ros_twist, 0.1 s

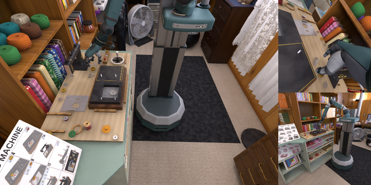R 304 -540 991, -6 -5 -100, 49 -87 1, 31, tips 15 15 125, 15 78 126, 6 43 74. Base. Camera 1076 -255 1606, -66 0 -75, -2 100 2

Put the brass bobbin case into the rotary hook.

twist: {linear: {x: -0.167, y: -0.121, z: -0.052}, angular: {x: -0.01, y: 0.01, z: -0.28}}
gripper: {position: 0.031}
thumb: {thumb_x: 0.000, thumb_y: 0.000, thumb_z: 0.000}
index: {index_x: 0.000, index_y: 0.000, index_z: 0.000}
middle: {middle_x: 0.000, middle_y: 0.000, middle_z: 0.000}
cmd_vel: {linear: {x: 0.000, y: 0.000}, angular: {z: 0.00}}
